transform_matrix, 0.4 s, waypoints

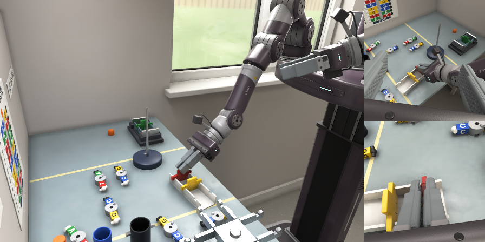R 609 8 57, 81 16 -57, 19 -98 0, 7. L 410 148 385, 73 -55 -40, -64 -75 -13, 94. Base. Camera 902 644 537, -37 -83 -42, -92 39 4
right matrix: 0.557 0.192 0.808 0.609 0.110 -0.981 0.157 0.008 0.824 0.001 -0.567 0.057; gripper: 0.007
left matrix: 0.228 -0.642 0.732 0.410 -0.354 -0.755 -0.552 0.148 0.907 -0.133 -0.400 0.385; gripper: 0.094
base: 0.000 0.000 0.000

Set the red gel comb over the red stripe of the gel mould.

right matrix: 0.556 0.192 0.809 0.609 0.109 -0.981 0.157 0.008 0.824 0.001 -0.566 0.073; gripper: 0.000
left matrix: 0.229 -0.642 0.732 0.410 -0.355 -0.755 -0.552 0.148 0.906 -0.134 -0.401 0.385
